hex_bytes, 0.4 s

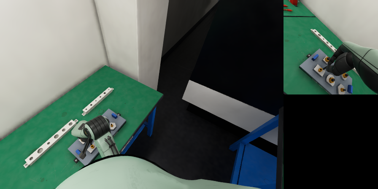R -281 678 251, 0 100 1, -90 0 43, 0, tips 19 43 149, 22 66 151, 8 53 82, -13 49 73. Base. Camera 819, 0 77 63, 100 0 0

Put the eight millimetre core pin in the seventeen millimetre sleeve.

82C7E28177FF8057F6FFF800800800800800800800800800800800800800800800
